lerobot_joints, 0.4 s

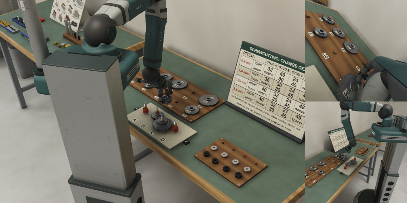R joints 13 78 121 -56 2, 431 -69 72, 1 2 -100, 97 -26 0, 12, tips 17 27 107, 18 64 108, 6 45 63. Torso joints 980. Base. Camera -1077 -696 1173, 75 35 -56, 36 -93 -9
{"j1.pos": 13.0, "j2.pos": 78.0, "j3.pos": 120.7, "j4.pos": -55.9, "j5.pos": 2.4, "grip.pos": 13, "thumb_x.pos": 17.3, "thumb_y.pos": 27.2, "thumb_z.pos": 107.1, "index_x.pos": 18.2, "index_y.pos": 64.4, "index_z.pos": 108.3, "middle_x.pos": 6.4, "middle_y.pos": 44.6, "middle_z.pos": 63.2, "t1.pos": 980.3, "forward.pos": 0.0, "left.pos": 0.0, "turn_left.pos": 0.0}

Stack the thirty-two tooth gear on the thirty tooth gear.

{"j1.pos": 12.4, "j2.pos": 79.6, "j3.pos": 129.4, "j4.pos": -66.2, "j5.pos": 2.5, "grip.pos": 0, "thumb_x.pos": 17.7, "thumb_y.pos": 40.8, "thumb_z.pos": 100.1, "index_x.pos": 20.5, "index_y.pos": 49.6, "index_z.pos": 100.4, "middle_x.pos": 6.4, "middle_y.pos": 44.7, "middle_z.pos": 63.2, "t1.pos": 980.4, "forward.pos": 0.0, "left.pos": 0.0, "turn_left.pos": 0.0}
